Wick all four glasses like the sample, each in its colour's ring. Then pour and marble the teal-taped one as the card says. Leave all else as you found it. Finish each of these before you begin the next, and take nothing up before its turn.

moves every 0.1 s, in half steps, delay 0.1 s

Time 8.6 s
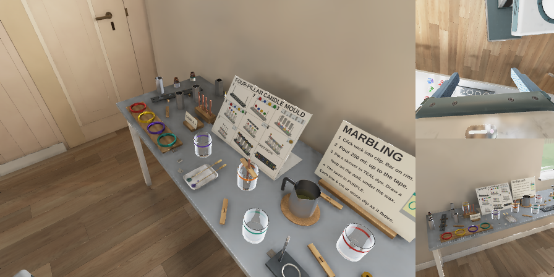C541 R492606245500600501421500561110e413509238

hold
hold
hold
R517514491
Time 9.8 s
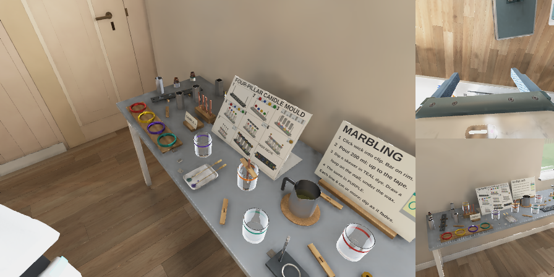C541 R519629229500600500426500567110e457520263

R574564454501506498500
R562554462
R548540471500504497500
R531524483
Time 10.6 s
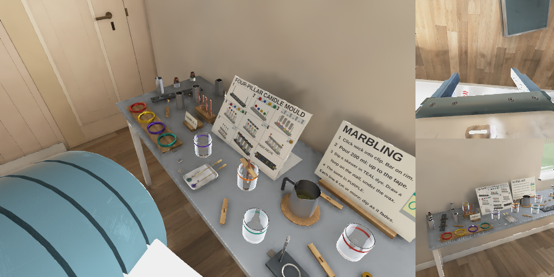C541 R535643219500600500428500570110e477533260

hold
B502500502
B509500507
R502500501 B519500516
B529501526
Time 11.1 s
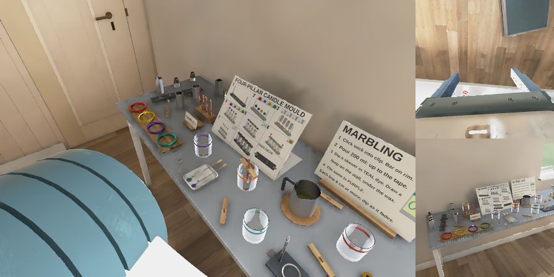C541 R536643222500600501428500569110e479533264

B539501535
R500500503 B547502541
B554502546
B560503552
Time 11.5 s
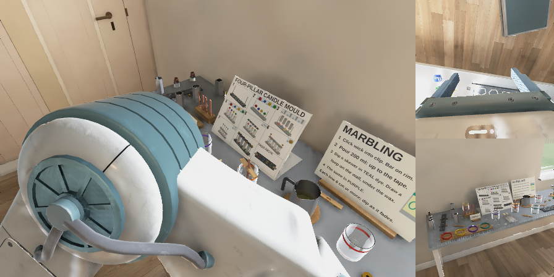C541 R547643250500600500421500561110e486533288

R500500503 B566503555
B569504558
B571504559
B571504560
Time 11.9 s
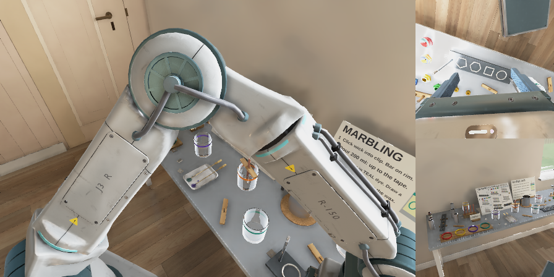C541 R559643297500600500412500547110e492533325

R497498500 B570504558
B567504556
B563504553
B557503547
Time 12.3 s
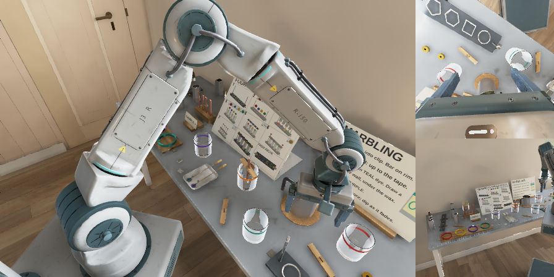C541 R562643347500600500405500531110e492533362

R500500497 B551502541
B543502534
B534502529
R500498497 B525501521
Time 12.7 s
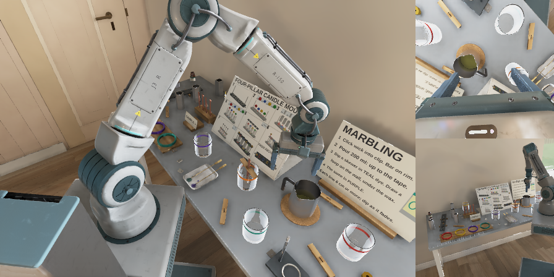C541 R559643381500600500402500520110e488533386

B515501510
B506501502
R501500496 B504501494
B510501482
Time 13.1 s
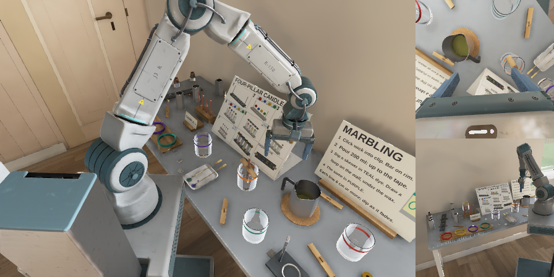C541 R558643390500600500401500517110e488533391

B518500468
R502502504 B525500453
B531499441
R501500498 B536498431
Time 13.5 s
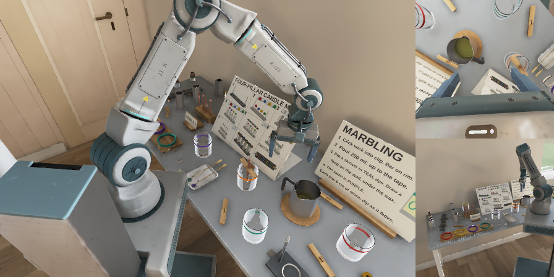C541 R564643387500600500403500526110e495533395

R500500500 B540497422
R501500498 B543497418
B544496415
B545496414
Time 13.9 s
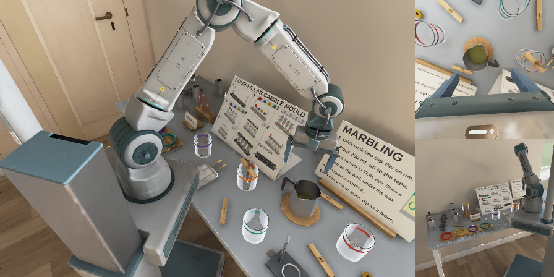C541 R575643376500600500411500545110e510533399

B545496414
B544496420
B541496424
B537496432
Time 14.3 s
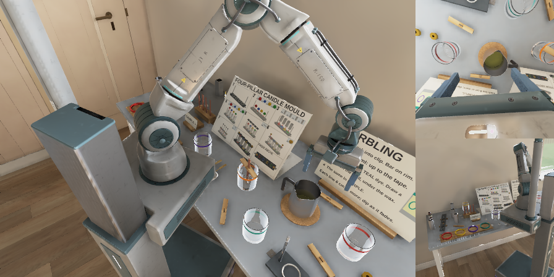C541 R585643362500600500424500565110e527533399

B533497442
R500500500 B527498454
B521498466
R499500502 B514498476
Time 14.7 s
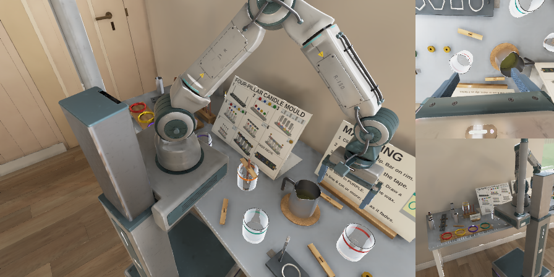C541 R590643351500600500436500577110e537533397

B507499488
R500498503
R499498502
hold
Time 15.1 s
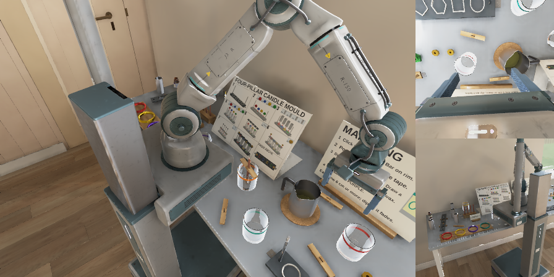C541 R590643349500600500438500579110e539533397

hold
R513518490 B500500500
R526538477500502500500
R543560465500504500500
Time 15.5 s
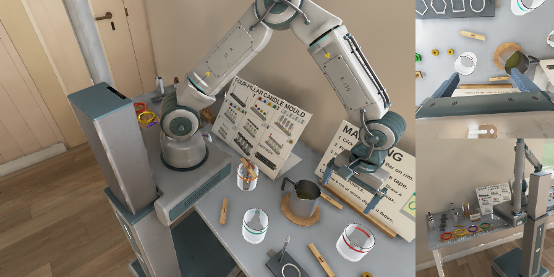C541 R592645348500600500438500579110e542536396

R552574456500504500500
R557582453500506500500
R558582451500506500500
R549570460
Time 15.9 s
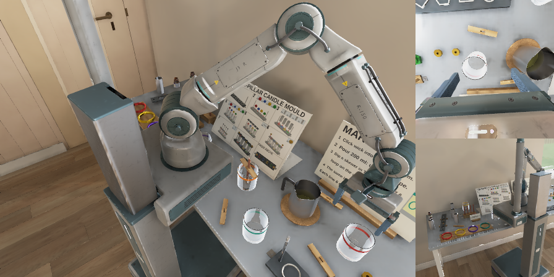C541 R603661339499600500441499581110e555552387

R537554468498502499500
R524534478
R515520487500502497500
hold
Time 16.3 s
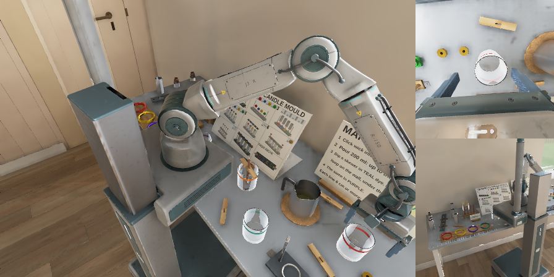C541 R610671333499600500442499582110e560561382

R501502498
hold
hold
R491508518e502500520
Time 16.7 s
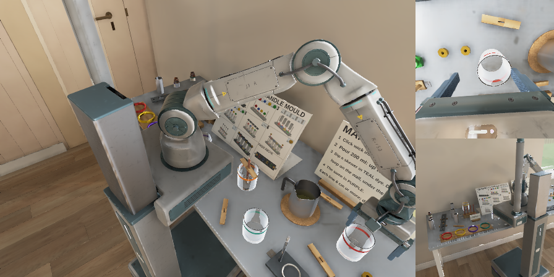C541 R611672333500600500443500582110e560561382

R483518532e503498525
R486536527e506508515
R493546512e510520500
R498544503e511524496
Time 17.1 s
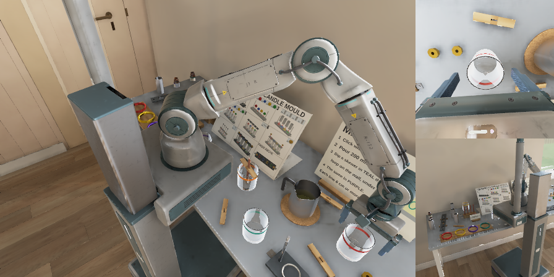C541 R608678337500600500443500582110e561563385

R500528503e506516495
R499512502
hold
R501500498
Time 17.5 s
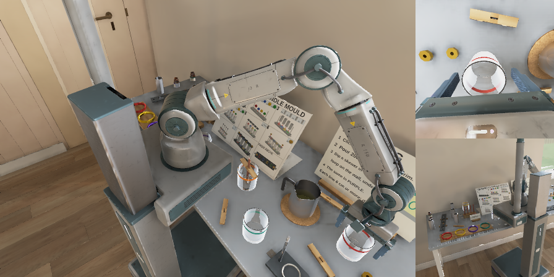C541 R608682338500600500443500582110e562565384

hold
R500500500499500502463
hold
hold
hold
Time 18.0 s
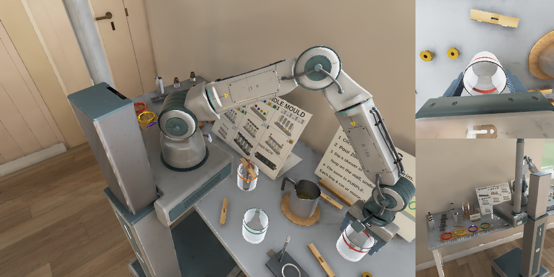C541 R608682338500600500443500582079e562566385

R500494500
R500472500
R500444500
R498410503
R497386508
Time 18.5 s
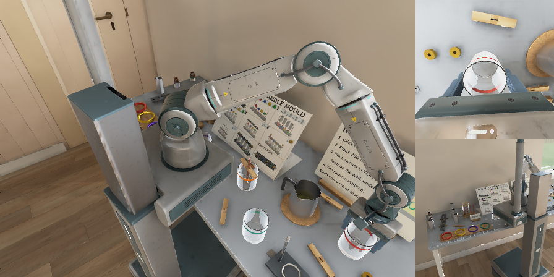C541 R608675338500600500443500582079e559559386

R490376523
R480382542
R467400568e443422560
R457424591500500500500e439428569
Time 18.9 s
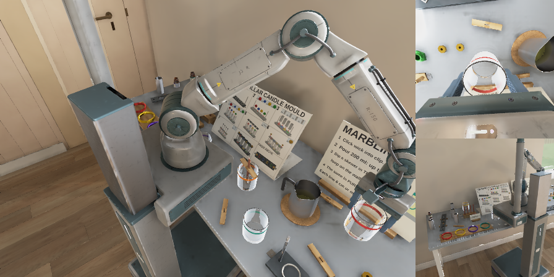C541 R605650344500600500443500582079e548542395

R449454608e436436569
R445478614e435446564
R442494617e436456559
R444502618e437462555
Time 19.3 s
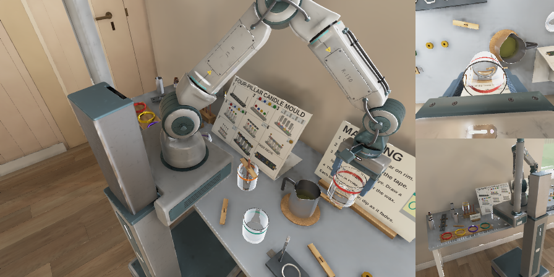C541 R594642366500600499443500582079e535530409

R442502617e438466551
R439502615e437468545
R435504614e434470540
R430504610e431472533
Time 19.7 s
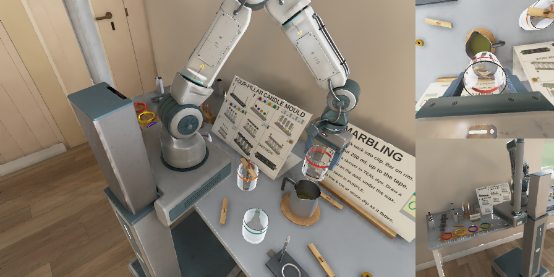C541 R581643390500600499443500582079e521524419

R427502608e431472527
R422502604e429474523
R419502602501500498500e430478519
R414504598
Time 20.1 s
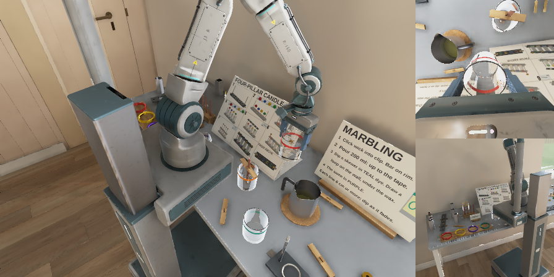C541 R565644412500600499443500582079e506518424

R411502595
R409502594
R408502593
R408502593
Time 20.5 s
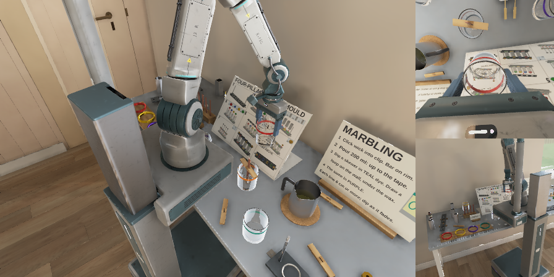C541 R546645432501600499443501582079e492515425

R408502593
R409502591
R409504591
R408504593e449506524
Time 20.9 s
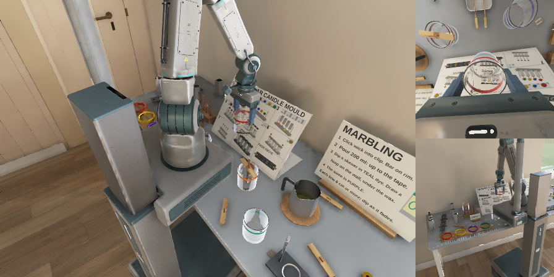C541 R526646451500600499443501582079e482514427

R408502593e448510528
R406502595e448512528
R408502593e448514531
R409502594e449518534
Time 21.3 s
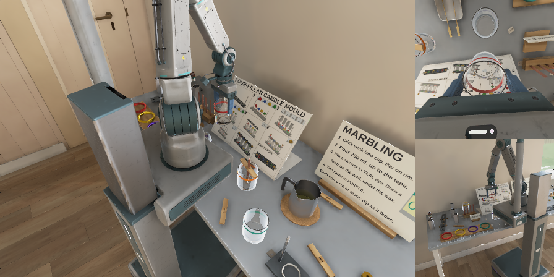C541 R508646468500600499443501582079e473516432

R409502594e447522535
R408504593e445526536
R406504592
R403502589
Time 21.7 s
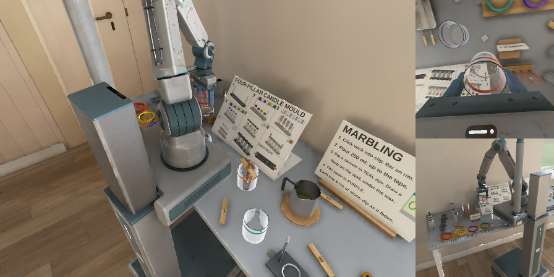C541 R486648489500600499443501582079e459522441

R403502586503500500500
R398502583
R396502579
R392502573e439542526
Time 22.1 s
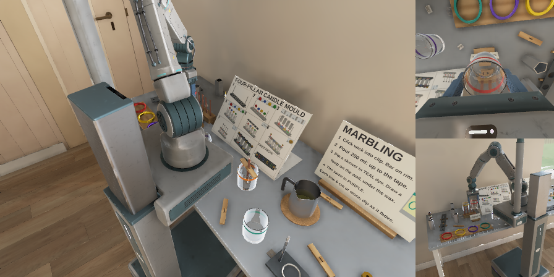C541 R468648504500600500443500582079e450527445

R390504569
R389502565
R387502564
R388502563
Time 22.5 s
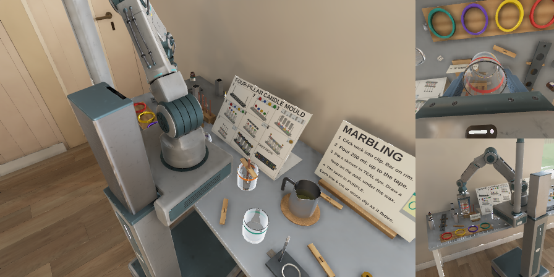C541 R441649520500600499443501582079e435539452

R385504560
R385504560e450564525
R385510560e452574529
R388520560e459584534
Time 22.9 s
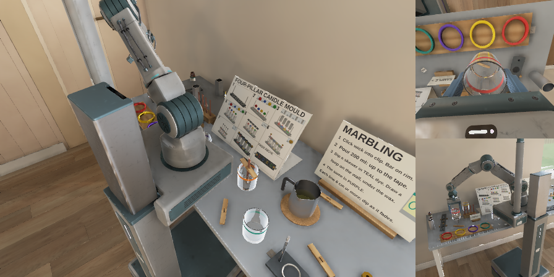C541 R417650533500600499443501582079e425553458

R397542554
R410560547
R439572533
R464572520
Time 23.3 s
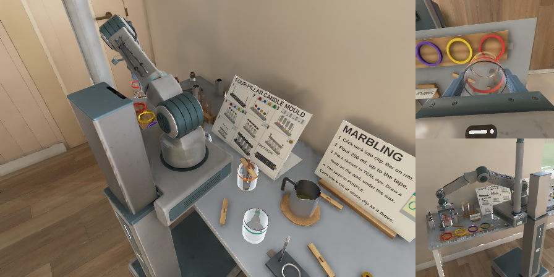C541 R396660543500600499443501582079e419573466

R488554509
R498532503
R502512501
hold
